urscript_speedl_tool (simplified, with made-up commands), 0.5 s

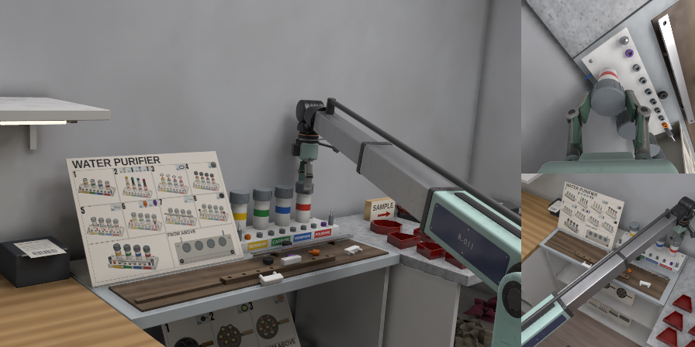R 157 348 1840, 0 100 0, 16 0 -99, 55. Base. Camera 495, 1 17 99, 100 -6 0

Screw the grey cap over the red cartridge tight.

speedl(in_tool([0.000, 0.000, -0.001, 0.00, 0.00, -1.17]), a=5)
rq_move(136)
set_base([0.000, 0.000, 0.000])
